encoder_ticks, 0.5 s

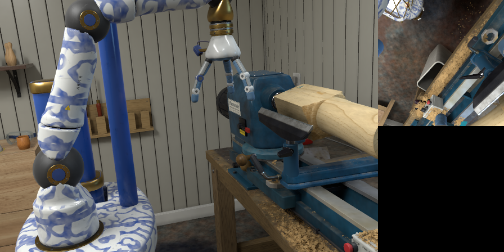R joints -95 13 2 75 0 92 7, 12 430 1205, 0 0 -100, 0 100 0, 142, tips 0 -82 147, 71 41 147, -71 41 147. Torso joints 527. Camera 918 128 1348, -95 21 -23, 23 97 -8
967,2194,2068,2901,2043,3097,2124,142,0,-82,147,71,41,147,-71,41,147,527

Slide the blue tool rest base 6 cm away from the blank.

1011,2155,2062,2996,2092,2988,2044,142,0,-82,147,71,41,147,-71,41,147,527
